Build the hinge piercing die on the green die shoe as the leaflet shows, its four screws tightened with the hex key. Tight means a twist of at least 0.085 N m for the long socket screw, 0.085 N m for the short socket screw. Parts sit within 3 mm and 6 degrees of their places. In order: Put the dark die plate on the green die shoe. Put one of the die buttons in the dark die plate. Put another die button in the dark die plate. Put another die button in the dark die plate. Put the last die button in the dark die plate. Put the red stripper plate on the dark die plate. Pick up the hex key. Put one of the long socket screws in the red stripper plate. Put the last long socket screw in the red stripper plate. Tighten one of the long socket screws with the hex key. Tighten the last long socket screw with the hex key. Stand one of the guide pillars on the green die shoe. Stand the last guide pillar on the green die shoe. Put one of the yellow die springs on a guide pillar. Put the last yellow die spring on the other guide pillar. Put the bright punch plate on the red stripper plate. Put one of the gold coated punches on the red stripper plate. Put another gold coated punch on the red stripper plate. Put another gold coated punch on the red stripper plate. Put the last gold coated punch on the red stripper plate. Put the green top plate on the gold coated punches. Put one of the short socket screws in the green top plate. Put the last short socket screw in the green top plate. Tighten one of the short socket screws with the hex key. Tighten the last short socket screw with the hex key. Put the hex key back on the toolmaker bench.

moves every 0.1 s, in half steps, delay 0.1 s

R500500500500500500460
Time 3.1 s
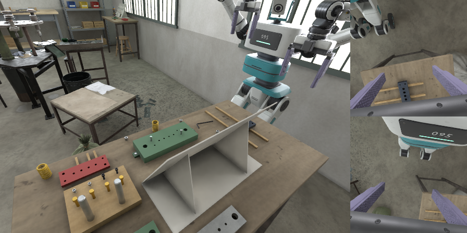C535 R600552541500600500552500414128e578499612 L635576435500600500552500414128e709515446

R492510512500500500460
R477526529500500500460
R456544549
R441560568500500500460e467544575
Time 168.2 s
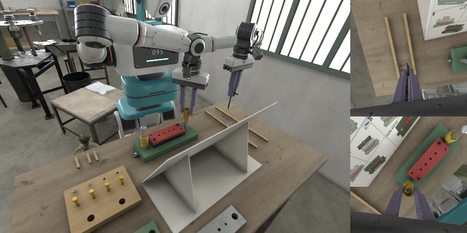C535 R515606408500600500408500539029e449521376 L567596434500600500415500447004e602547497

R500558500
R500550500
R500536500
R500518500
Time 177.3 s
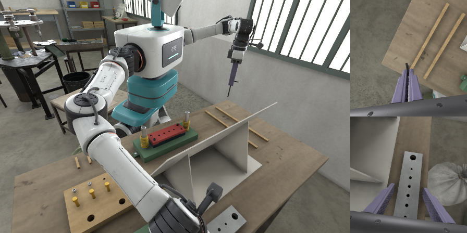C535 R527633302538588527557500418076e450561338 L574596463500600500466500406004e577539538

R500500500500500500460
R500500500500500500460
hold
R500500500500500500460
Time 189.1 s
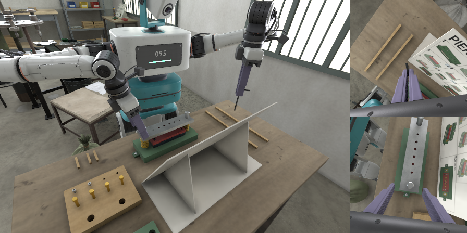C535 R469608376522596514557499418076e380548368 L562579403500600499486499401004e599532465

R477532376486498523500e538494477
R494530371486498521500e553492470
R496528379485498519500
R491520406487498517500
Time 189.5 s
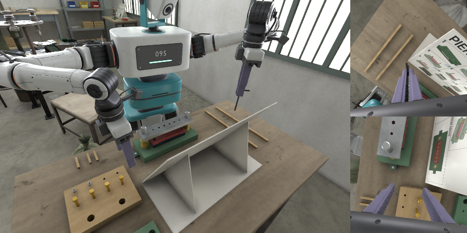C535 R463614353509599507558501419076e384548366 L563579403500600500486500401004e599532465

R486516437490498512500
R490510467
hold
R502500498498500500500
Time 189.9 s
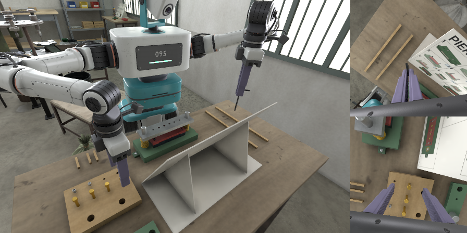C535 R461617338500600501559501419076e390548363 L562579403500600500486500401004e599532465

hold
R502504500498500500460
R502518500500500500460
R502532502500500500460
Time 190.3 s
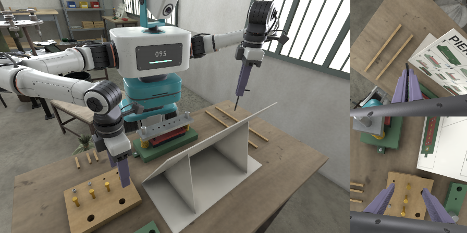C535 R461617338500600500559500419076e390548363 L562579403500600500486500401004e599532465

R502526500
R502510500500500500460
R500500500500500500478
hold
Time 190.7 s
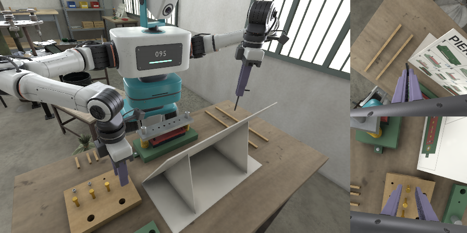C535 R461622338500600500559500419036e391550362 L562579403500600500486500401004e599532465

hold
hold
hold
R500500500500500500471
hold
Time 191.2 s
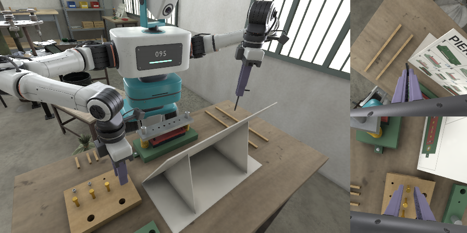C535 R461622338500600500559500419018e390550362 L562579403500600500486500401004e599532465

hold
hold
R500486500
R500464500
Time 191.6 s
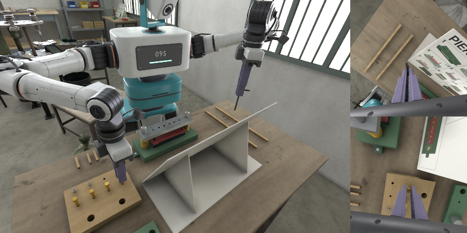C535 R461622338500600500559500419011e390550362 L562579403500600500486500401004e599532465

R506440511
R516420530
R528418554500500500500
R541432580
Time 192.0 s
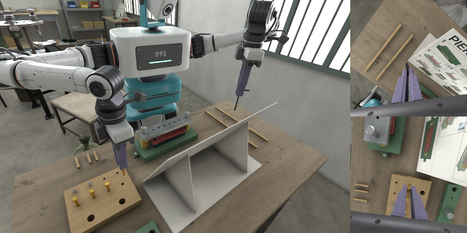C535 R464607343500600499559499419011e391546363 L562579403500600500486500401004e599532465

R549450597e535464493
R554464604e545464492
R556472605e555466492
R557478607e564468492
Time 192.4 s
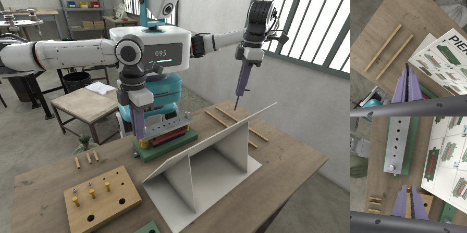C535 R474597364500600499559499419011e398538362 L562579403500600500486500401004e599531465

R554482602e568468495
R548488593e567470500
R536500571
R522516541
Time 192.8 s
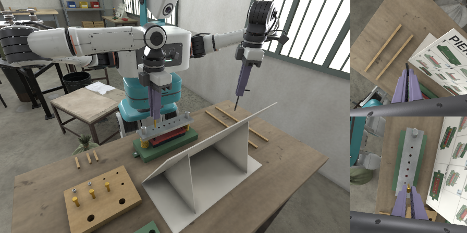C535 R485594385499600499559500419011e413531361 L562579403500600500486500401004e599532465

R509522517
R503512504
hold
R500500500
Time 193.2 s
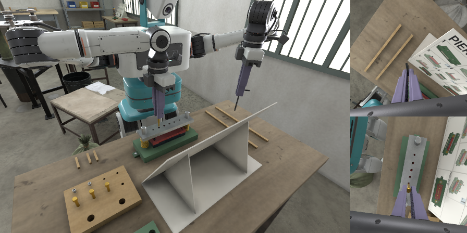C535 R487597389500600500559500419011e418531360 L562579403500600500486500401004e599532465

hold
R500504500
R500508500
R502510500
R502514500
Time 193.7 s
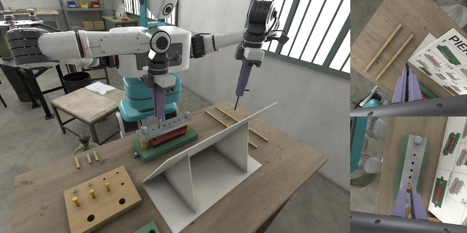C535 R487598389500600500559500419011e418532360 L562579403500600500486500401004e599532465

R500512500
hold
hold
hold
R500524500
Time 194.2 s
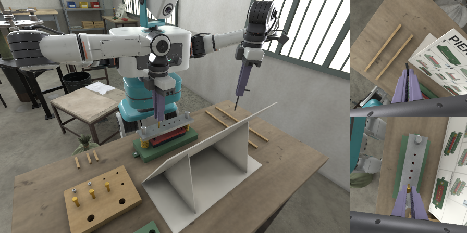C535 R487600389500600500559500419011e418533360 L562579403500600500486500401004e599532465

R500546500
R500550500
R500542500
R500526500
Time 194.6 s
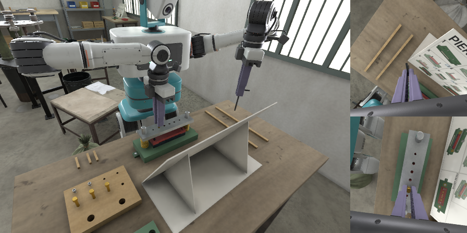C535 R487607389500600500559500419011e419536359 L562579403500600500486500401004e599532465

hold
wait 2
R500504500500500500518
hold
hold
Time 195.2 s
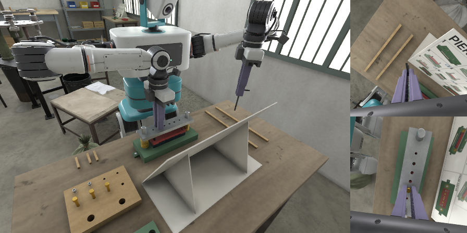C535 R487610389500600500559500419011e419538358 L562579403500600500486500401004e599532465

hold
hold
hold
R498488500
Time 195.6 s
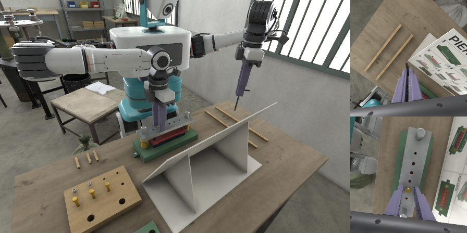C535 R487610389500600500559500419029e419538358 L562579403500600500486500401004e599532465

R498462498
R488444480
R468444451
R451464422e427494512
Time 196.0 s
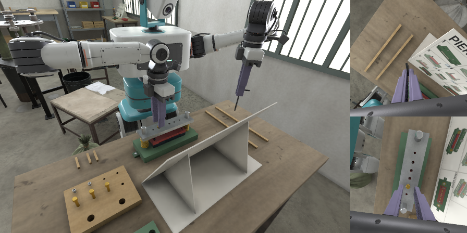C535 R486603387500600500559500419029e416535359 L562579403500600500486500401004e599532465

R439490402e417514511
R434510394e421528513
R431522393
R431528391
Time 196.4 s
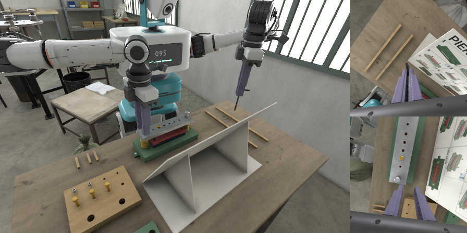C535 R474600367500600500559500419029e399538361 L562579403500600499486499401004e599532465

R431532393
R434538396
R439546403
R453550423
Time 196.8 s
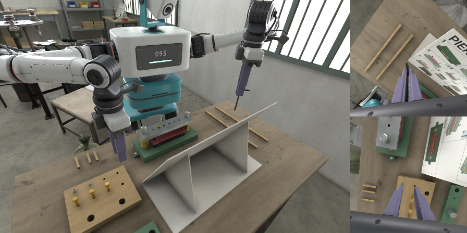C535 R459607344500600501559500419029e387545365 L562579403500600499486499401004e599532465

R471550455
R488536478e498504500
R497516493e500498500
hold
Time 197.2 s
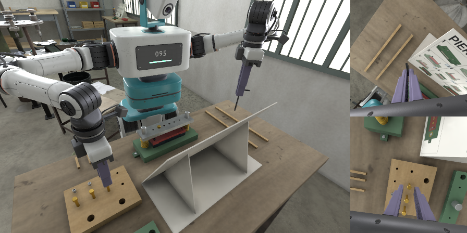C535 R452616333500600501559501419029e384549365 L562579403500600500486500401004e599532465

R502502502
hold
hold
R502518502
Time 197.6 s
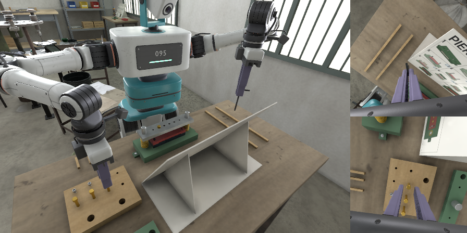C535 R452617332500600500559500419029e384549365 L562579403500600500486500401004e599532465

R502534502
R502526500
R500508500
hold
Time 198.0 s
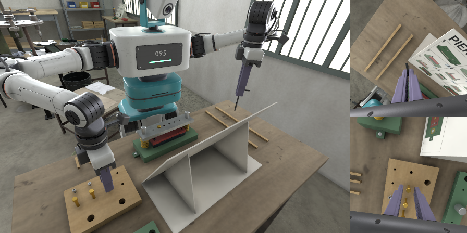C535 R452622332500600500559500419029e385551365 L562579403500600500486500401004e599532465

hold
R500500500500500500471
hold
hold
hold
